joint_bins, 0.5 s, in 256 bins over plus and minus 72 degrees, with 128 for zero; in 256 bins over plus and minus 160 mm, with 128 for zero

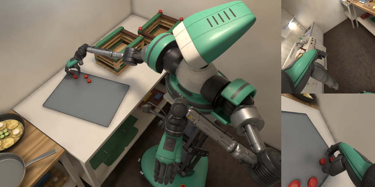R joints -1 48 48 51 48 -56 -29, 278 -787 47, 0 0 -100, 82 -57 0, 40, tips 15 19 125, 24 74 126, 7 74 126, -10 40 66, -21 39 59. L joints 107 53 -71 121 75 -115 87, 409 198 450, 0 1 -100, -87 -50 0, 96, tips 15 12 123, 21 -106 124, 4 -106 125, -13 -107 122, -28 -104 102. Torso joints 388. Base. Camera 674 420 1244, -40 -49 -77, -76 65 -3

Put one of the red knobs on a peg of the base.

132 127 125 120 129 134 123 106 128 128 128 128 128 128 128 128 128 128 128 128 128 128 128 128 128 128 128 128 128 128 255 128 128 128 128 128 128 128 128 128 128 128 128 128 128 128 128 128 128 128
